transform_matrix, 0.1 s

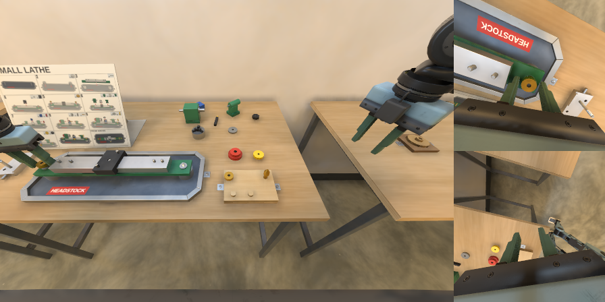R 466 -337 190, 1 1 -100, -89 -46 -1, 37. L 502 581 70, 2 0 -100, -17 99 0, 40. Base. Head 0 46. Camera 198 0 442, 69 0 -72, 0 -100 0
right matrix: 0.459 -0.888 0.007 0.466 -0.888 -0.459 0.012 -0.337 -0.007 -0.011 -1.000 0.190; gripper: 0.037
left matrix: -0.986 -0.166 0.017 0.502 -0.166 0.986 -0.001 0.581 -0.016 -0.003 -1.000 0.070; gripper: 0.040
base: 0.000 0.000 0.000
head: 0.001 0.808

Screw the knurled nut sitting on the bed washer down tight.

right matrix: 0.459 -0.889 0.007 0.466 -0.889 -0.459 0.012 -0.337 -0.007 -0.011 -1.000 0.191
left matrix: -0.782 -0.623 0.017 0.502 -0.623 0.782 -0.002 0.582 -0.012 -0.012 -1.000 0.070
